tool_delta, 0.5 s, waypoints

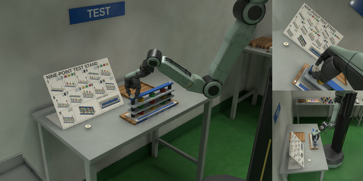R -14 706 1442, 0 100 0, -71 0 70, 11, tips 17 35 149, 23 77 150, 8 53 84, -14 50 75. Base. Camera 863, 0 43 90, 100 0 0

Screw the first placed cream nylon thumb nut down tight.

R501500499500500500506t496497500i503505500m500500500r500500500 B500500500
